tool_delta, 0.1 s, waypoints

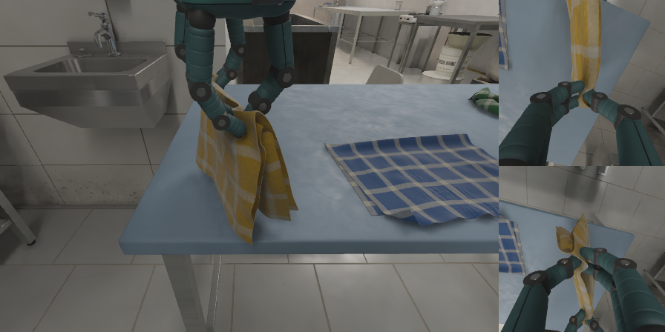R -9 97 228, -1 100 10, -96 2 -29, 0, tips 0 -9 145, 12 5 145, -12 4 145. L -50 96 376, 1 100 2, -96 2 -29, 0, tips 0 10 145, 12 -4 147, -12 -6 145. Base. Head 0 34. Camera 1064, 0 56 83, 100 0 0

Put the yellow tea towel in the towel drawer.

R500487496501496484500t500523486i500484492m500484491 L502508496502497484500t500476486i500519490m500516492 B500500500 E500499
